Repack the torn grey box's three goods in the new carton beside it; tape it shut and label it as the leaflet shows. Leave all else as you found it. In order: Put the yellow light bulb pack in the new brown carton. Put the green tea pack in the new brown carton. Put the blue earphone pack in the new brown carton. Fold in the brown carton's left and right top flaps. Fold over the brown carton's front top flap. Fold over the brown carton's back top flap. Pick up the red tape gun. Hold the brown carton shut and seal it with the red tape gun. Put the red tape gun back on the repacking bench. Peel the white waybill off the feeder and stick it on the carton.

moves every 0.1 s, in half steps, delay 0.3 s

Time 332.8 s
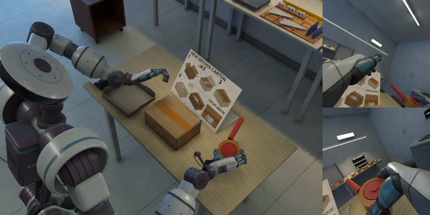C549 R577835465530548582595482476103t520492653i529616655m505615654e464841340 L495802545574535442433552446000t583382598i533399630m507395638e342753594

R517526480486504517500 L467518516530512510500
R518518482489504514500 L469514515529510508500
R513514486491504511500 L476512511523508508500
R509510489492502509500 L484508509516506506500
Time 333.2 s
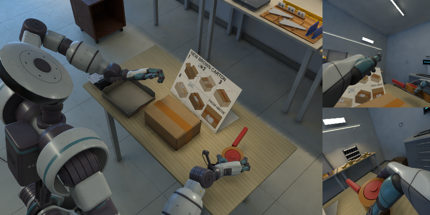C549 R582842460525561575596493474103t520492653i529616655m505615655e473835336 L487807549566553447426558466000t583382598i533399630m507395638e335747593

L491502505
hold
R498498501
hold
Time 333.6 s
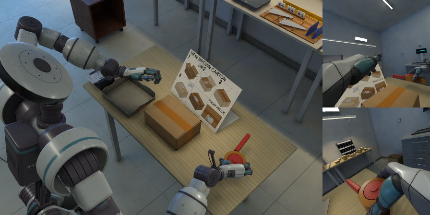C549 R584845457522567571596499472103t520492653i529616655m505615655e478832336 L483810552561564453422559479000t583382598i533399630m507395638e330744592

L500500500
hold
R500496500t502524504
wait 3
R498516499499500498500
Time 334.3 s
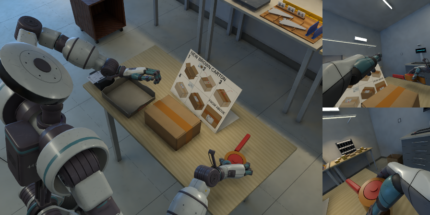C549 R584845457522567571596499472103t520492653i529616655m505615655e478831336 L482810552561564453422559479000t583382598i533399630m507395638e330743592

R497536497499498496500
R497552497498496494500e479512498
R501552496498496492500e479512500
R498548494498498494500e480512502
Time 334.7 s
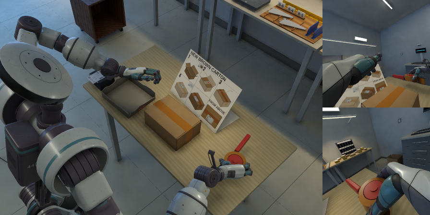C549 R584848457522568570596498472103t520492653i529616655m505615655e478832336 L482810552561564453422559479000t583382598i533399630m507395638e330743592

R499536496499498496500e484510503
R498518499e490506503
Re496502501
hold
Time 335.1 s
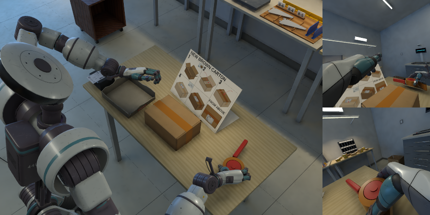C549 R584859456523568570597493475103t520492653i529616655m505615655e473834336 L483810552561564453422559479000t583382598i533399630m507395638e330743592

hold
R500500500
R500504500
R499508498
R499508498
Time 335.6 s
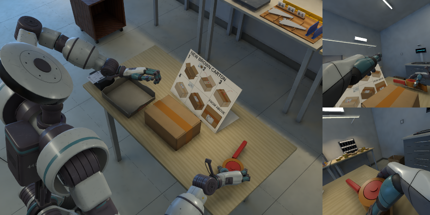C549 R584861457523568570597493475103t520492653i529616655m505615655e472835336 L482810552561564453422559479000t583382598i533399630m507395638e330743592

R500508500
R498508501
R498508501
R498512499e496502501
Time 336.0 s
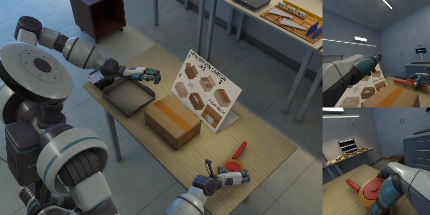C549 R584862456523568570597493475103t520492653i529616655m505615655e472836337 L482810552561564453422559479000t583382598i533399630m507395638e330743592

R499516498t499523504i499479501e496502501
R502500499
hold
hold
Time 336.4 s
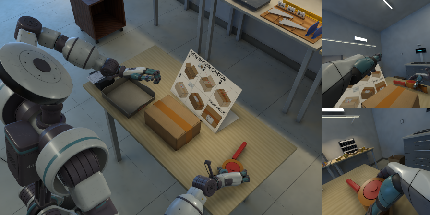C549 R584863457523568570597492475103t522492654i530616655m506615655e471836337 L482810552561564453422559479000t583382598i533399630m507395638e330743592

hold
hold
hold
R499502498t499517504i499486501m501493500
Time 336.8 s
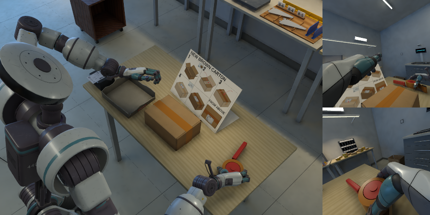C549 R584863457523568570597493475105t521490653i529616655m506615655e471836337 L482810552561564453422559479000t583382598i533399630m507395638e330743592

Rt500505501i500496500m500498500
Rt500499500i500501500m500501500
hold
Rt500499499i500501500m500501500
Rt499500500i500501500m500501500
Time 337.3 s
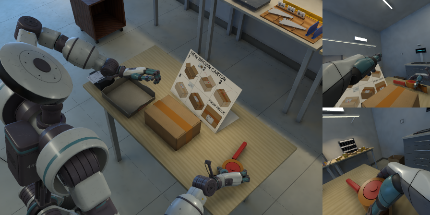C549 R584863457523568570597493475105t522490653i530616655m506615655e471836337 L482810552561564453422559479000t583382598i533399630m507395638e330743592

Rt500497499i500503500m500504500
Rt500493497i500506500m500510500
Rt500491495i500513497m500516498
Rt500491496i500512497m500514498
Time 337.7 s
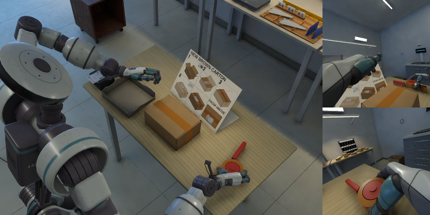C549 R584864456523568570597493475108t521488652i530617655m506616655e471836337 L482810552561564453422559479000t583382598i533399630m507395638e330743592

Rt500497498i500509497
Rt500501500m500503499
Rt500503501
Rt500502502
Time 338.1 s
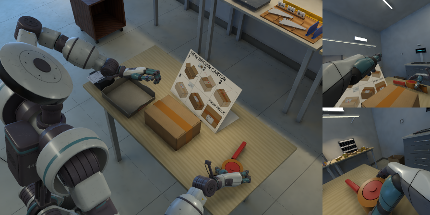C549 R584864456523568570597493475119t521479648i530630653m506631653e471836337 L482810552561564453422559479000t583382598i533399630m507395638e330743592

Rt500502502
Rt500502501
hold
hold
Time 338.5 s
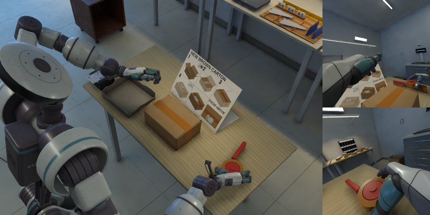C549 R584864456523568570597493475119t521481649i530633652m506634653e471836337 L482810552561564453422559479000t583382598i533399630m507395638e330743592

R500494500
R500476500
R500452500
R500430500
R499422498
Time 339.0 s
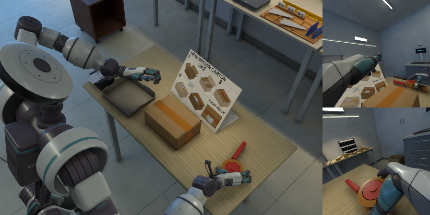C549 R584863456523568570597493475119t521483650i530633652m506634652e472836337 L482810552561564453422559479000t583382598i533399630m507395638e330743592

R500432500e526478488
R498454501e520482490
R500476500e511490495
Re504498499
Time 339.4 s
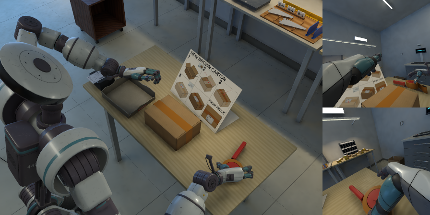C549 R584848456523568570597493475119t521483650i530633652m506634652e476832334 L482810552561564453422559479000t583382598i533399630m507395638e330743592

hold
hold
hold
hold
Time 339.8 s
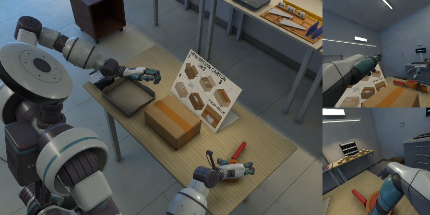C549 R584843456523568570597493475119t521483650i530633652m506634652e478831334 L482810552561564453422559479000t583382598i533399630m507395638e330743592

R500502500
hold
R500502500
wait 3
Li500496503m500499501
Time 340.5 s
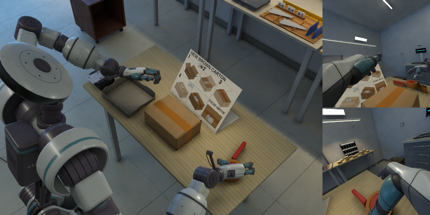C549 R584844456523568570597493475119t521483650i530633652m506634652e477831334 L482810552561564453422559479000t583382598i533399630m507395638e330743592

Lt497497498i501476510m500486507
Lt494494496i503450506m500459511
Lt495493495i503441495m499434498
Lt494494496i503453485m499434482
Lt493495498i502474484m500464484
Lt494497498i501490491m500486489
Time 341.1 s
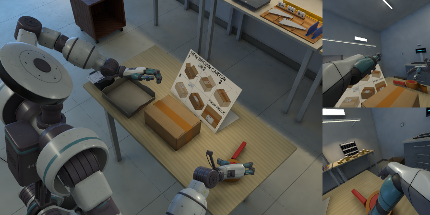C549 R584844456523568570597493475119t521483650i530633652m506634652e477831334 L482810552561564453422559479000t581380597i534374640m507378646e330743592

Lt498500500i498503502
Lt500510508i491532524m499528518
Lt493525515i489570535m499587521
Lt478540515i491596525m501622480
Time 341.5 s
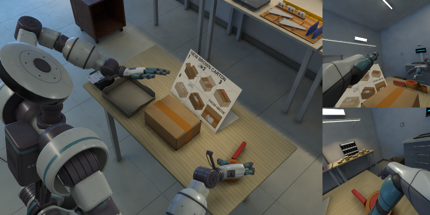C549 R584844456523568570597493475119t521483650i530633652m506634652e477831334 L482810552561564453422559479032t574373593i537326623m506316632e330743592

Lt457549504i497585506m503596445
Lt451550498i501551496m503544444
Lt451551495i501516497
Lt457550489i500505499
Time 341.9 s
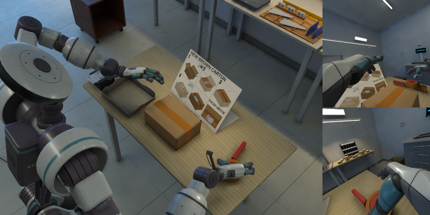C549 R584844456523568570597493475119t521483650i530633652m506634652e477831334 L482810552561564453422559479000t582393604i526390658m506402650e330743592

Lt461547487i499504499m500500498
R500486500 L500484500t463547488
R500462500 L500462500t463547488i499506498
R500434500e527478492 L500436500t462549487i498506498m500500499
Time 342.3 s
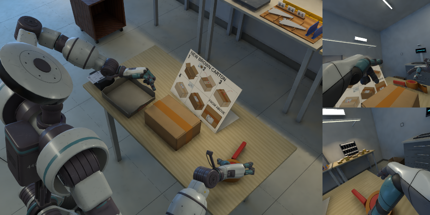C549 R584844456523568570597493475119t521483650i530633652m506634652e477831334 L482810552561564453422559479000t573396613i524428657m509446594e330743592

R500416500e536470489 L500418500t463548489
R500406500e541466492 L500404500t464548488i497504498
R500402500e544464494 L500400500t461550489i496504498
R500414500e539468497 L500412500t457553494i495502498
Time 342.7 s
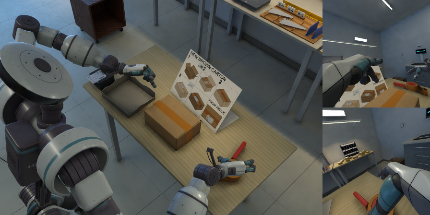C549 R584836456523568570597493475119t521483650i530633652m506634652e480829333 L482803552561564453422559479000t574396612i524427657m509446593e328741591

R500436500e529476498 L500436500t458552496i496501498
R500464500e518486499 L500464500t458553496
Re508494500 Lt458553495i496500499
Lt456555494
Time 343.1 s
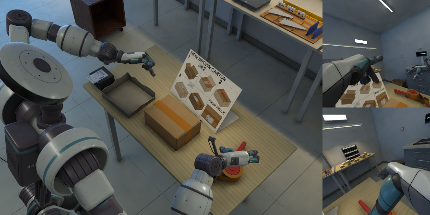C549 R584816456523568570597493475119t521483650i530633652m506634652e489821332 L482782552561564453422559479000t581393604i524430656m509446593e323731590

Lt456556493i497500499
Lt457554494i497500499
R500500500 Lt455556493 B500501500
Lt456554494i498500499 B500504500
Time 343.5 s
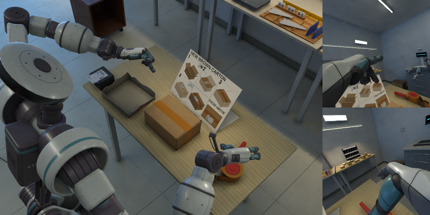C549 R584811456523568570597493475119t521483650i530633652m506634652e491820332 L482778552561564453422559479000t581393604i524429656m509446593e322729589

Lt454556493i498499499 B500509501
L499500502t454556492 B500514501
L497500505t455555493 B500518501
Lt455555493 B500522501
Lt455555493i499500499 B501525501
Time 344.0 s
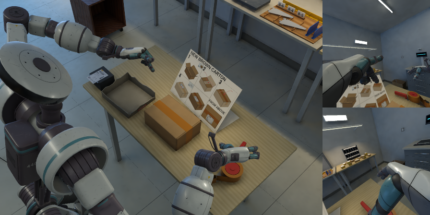C549 R583812458523568570597493475119t521483650i530633652m506634652e490820333 L481778554561564453422559479000t581393604i524429657m509446593e321729591

Lt455555493 B501528502
Lt453557492 B500531502
Lt452557492 B500533502
Lt454555493i499499499 B500535502
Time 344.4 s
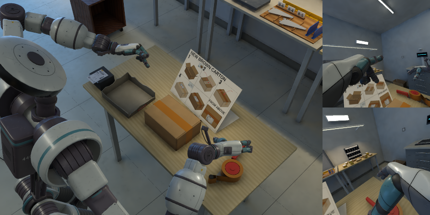C549 R576811467523568570597493476119t521483650i530633652m506634652e485820341 L474778562561564453422559479000t581393604i524429657m509446593e315729597

Lt454555493 B501537502
Lt454555492 B501538502
Lt452557492i500500499 B500538502
Lt452557492i500500499 B500537502
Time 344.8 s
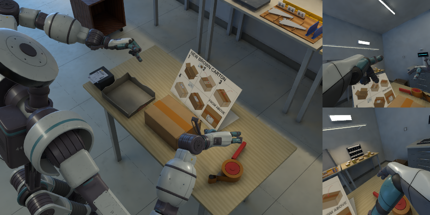C549 R566811479522568570597493476119t521483650i530633652m506634652e476820352 L464778574561564454422559478000t581393604i524428657m509446593e305729608

Lt453555493 B500537502
Lt454555493 B501536502
Lt453556492 B501534502
Lt451557492 B500531502
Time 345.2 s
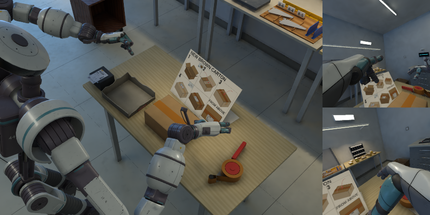C549 R555811493522568570597493477119t521483650i530633652m506634652e466820365 L452778587561564454422559478000t581393604i524428657m509446593e293729620

Lt451557491 B500529502
Lt455554491 B500526502
Lt460553486i499500499 B500522501
Lt460552487i499501499 B500519501
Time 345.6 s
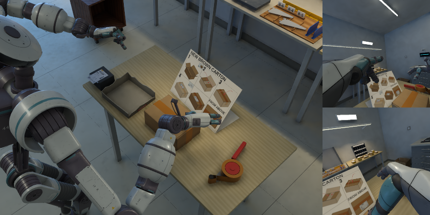C549 R546811506521568570597493477119t521483650i530633652m506634652e457820377 L442778599562564454422559477000t577395608i524428657m509446593e282729631

Lt457554491 B500515501
Lt455555493 B500510501
Lt453556492 B501505500
Lt453557492
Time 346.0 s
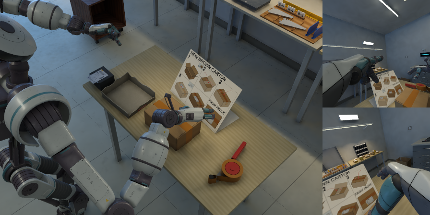C549 R539811513521568570597493478119t521483650i530633652m506634652e451820386 L435778607562564455422559477000t581393604i524428657m509446593e275728638

Lt454556492
Lt454555493
Lt454555493i499499499
Lt454555493
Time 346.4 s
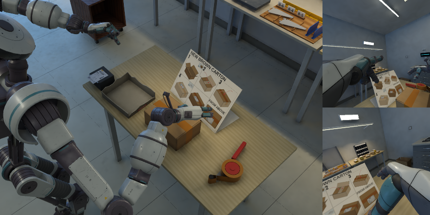C549 R538811515521568570597493478119t521483650i530633652m506634652e449820388 L434778608562564455422559477000t581393604i524429657m509446593e273728641

Lt452557492i500499499
Lt452557491
Lt453555493
Lt453555493
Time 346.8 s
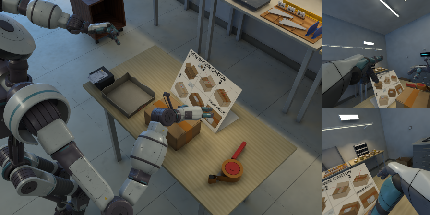C549 R538811515521568570597493478119t521483650i530633652m506634652e449820388 L434778608562564455422559477000t581393604i524429657m509446593e273728641

Lt453556492
R491500505499500498500t500502502i500496502m500497502 Lt451557492
R471500517498498494500t500506503i500493503m500494502 Lt451557492
R448500530496498493500t500509503i500490503m500491502 Lt455554491
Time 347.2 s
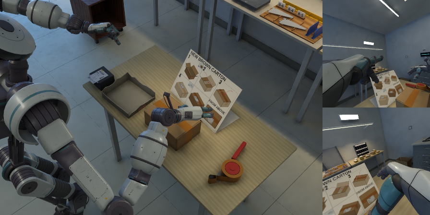C549 R538811515521568570597493478119t521483650i530633652m506634652e449820388 L434778608562564455422559477000t581393604i524429657m509446593e273729641

R427500542495496489500t500511502i500489501m500489500e487526520 Lt460552486i499500499
R413500552494496485500t500509501i500490500m500489500e484530525 Lt458554486
R406500556493496483500t500506500i500491500m500489500e480536533 Lt455555490
R406498556493494483500t500506500i500491500m500489500e480536539 Lt455555493i499500499
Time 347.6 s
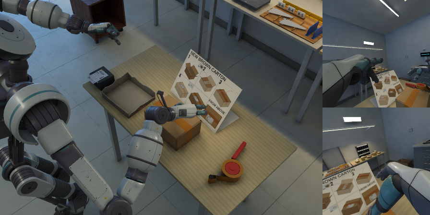C549 R530811519523568569597488479116t521489653i530625655m506627655e447822390 L434778608562564455422559477000t578394608i524428657m509446593e273728641

R406502556491494484500t500508500i500490500m500489500e481538541 Lt455555493
R405502554491494484500t500510500i500489500m500489500e480538545 Lt455555493
R405500554494494485500t500511500i500489500m500489500e479540550 Lt453557492
R406502556493494483500t500511500i500489500m500489500e478540552 Lt454556492
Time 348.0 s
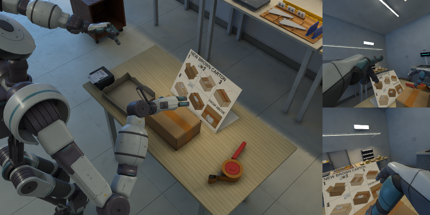C549 R510811531530569566595475484093t522499653i530612655m506613654e443830396 L434778608562564455422559477000t581393604i524429657m509446593e273728641

R406502556493494481500t500511500i500489500m500489500e476538555 Lt454555493
R406500556493492481500t500510500i500489500m500489500e474534555 Lt454555492
R406502556491492484500t500510500i500489500m500489500e473534558 Lt454555493i500499499
R406502556491492482500t500510500i500489500m500489500e470532561 Lt453555493
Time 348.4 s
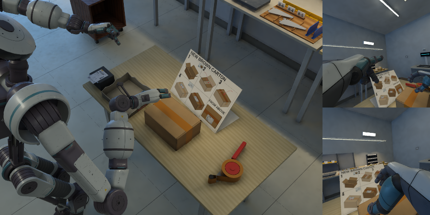C549 R490811543536568564592461489066t522512653i529598655m506599654e439839408 L434778608562564455422559477000t581393604i524429657m509446593e273729641

R404502555490492480500t500510500i500494500m500495500e467530559 Lt452557491
R405502554492494479500t500510500i500495500m500495500e467528559 Lt453555493
R406502556493492481500t500500499m500499500e467526559 Lt453555493
R406504556491492482500t500507498i500492498m500495499e467524559 Lt453556492
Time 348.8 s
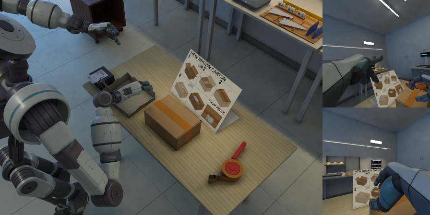C549 R469811555543567561585448497041t521524653i529585655m506585654e432846421 L434778608562564455422559477000t581393604i524429657m509446593e273728641

R406502556490492480500t500501500i500499500m500498500e465520560 Lt453555493
R406504556492492479500t500503501e465518558 Lt451557492
R407512554493492481500t500502501e466516554 Lt451557492
R407520554491494482500t500504500i500498500m500499500e464514550 Lt455554491
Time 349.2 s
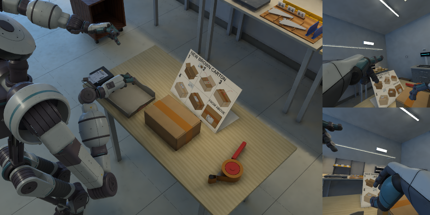C549 R449811567550563559576435504029t522531652i529578654m506581654e424852434 L434778608562564455422559477000t581393604i524429657m509446593e273728641

R409526553491494484500t500502500i500501500m500501500e463510546 Lt460552486i499500499
R411534553493492483500t500501500m500501500e463508538 Lt460552487
R415544552494492485500m500501500e466510533 Lt457554492
R418552549494494485500e467508530 Lt453556491
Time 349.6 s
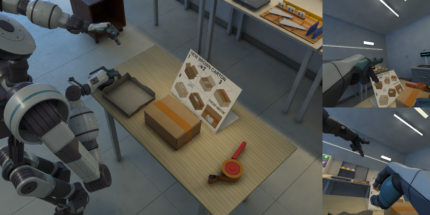C549 R428814578557559557565425512026t522534653i529580655m506581654e416856446 L434778608562564455422559477000t578394607i524428657m509446593e273729641

R422558548494494487500e467506528 Lt453556492
R422564546492494488500e467504528 Lt454555493
R424566545492494488500e467504530 Lt454555493
R424564545495496489500e466502533 Lt454556492
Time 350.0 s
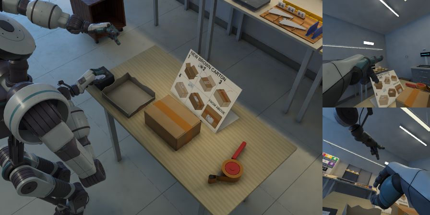C549 R410823589562554556555418518027t522534653i529581655m506582654e408858455 L434778608562564455422559477000t581393604i524429657m509446593e273729641

R424564545495496489500 Lt452557492
R425564545495494489500 Lt452557491i500499499
R429564541493494490500 Lt453555493
R436554537493496490500e469498536 Lt452557492
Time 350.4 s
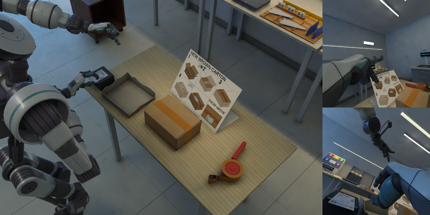C549 R393837599566551556546414523027t522534653i529581655m506582654e400859462 L434778608562564455422559477000t581393604i524429657m509446593e273729641

R450540527496496493500 Lt453555493
R470526517497496497500 Lt452557492
R488512508 Lt451557491
Lt453556492
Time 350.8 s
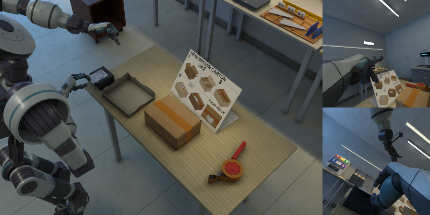C549 R378850607569547556537412528027t522534653i529581655m506582654e392859470 L434778608562564455422559477000t581393604i524429657m509446593e273728641

R500500500 Lt453555492
R500500500500500500500 Lt453555493
Lt453555493
R505500503 Lt451557492
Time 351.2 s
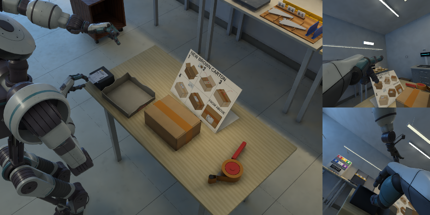C549 R376852609568547556536412530027t522534653i529581655m506582654e390859472 L434778608562564455422559477000t581393604i524429657m509446593e273728641

R518500511500498500500 Lt451557491
R530502518 Lt455554491
R538502522500496500500 Lt460552486
R536502523 Lt460552486i499500499
R533502522500498500500 Lt456554491i499500499
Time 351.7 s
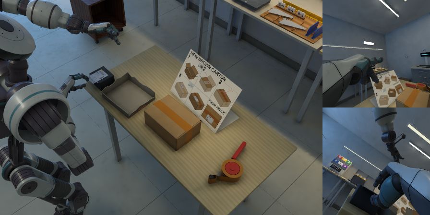C549 R378852610568547557536412530027t522534653i529581655m506582654e392858473 L434778608562564455422559477000t575396611i524428657m509446593e273728641

R526502519e522494512 Lt453556492
R521500517 Lt454555493
R517498514 Lt454555493
Lt454555493
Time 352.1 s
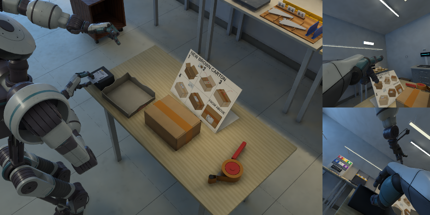C549 R385852615567547558535412531027t522534653i529581655m506582654e395858474 L434778608562564455422559477000t581393604i524429657m509446593e273729641

Lt452557492
Lt452557491
Lt453555493i500499500
Rt500503500i500497500m500497500 Lt452557492
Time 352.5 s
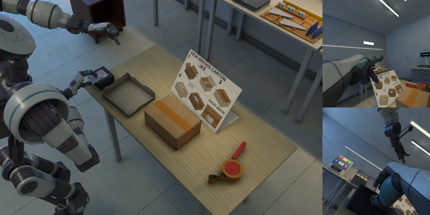C549 R388852618567547558535412531027t522534653i529581655m506582654e398857476 L434778608562564455422559477000t581393604i524429656m509446593e273728641

Rt500505500i500495500m500495500 Lt453555493
Rt500505500i500495500 Lt452557492
Rt500505500i500494500m500495500 Lt451557491
Rt500504500i500494500m500495500 Lt453556492
Rt499504500i500494500m500495500 Lt453555492
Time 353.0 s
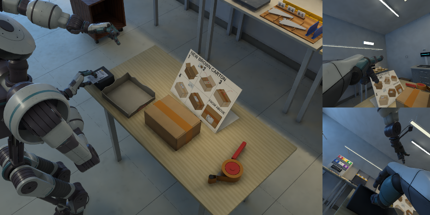C549 R388852618567547558535412531020t522537653i529578655m506578654e398857476 L434778608562564455422559477000t581393604i524429656m509446593e273728641

Rt499504500i500494500m500495500 Lt453555493
Rt499500500i500494500m500495500 Lt453555493
Rt500499500i500494500m500495500 Lt451557492
Rm500495500 Lt451557491
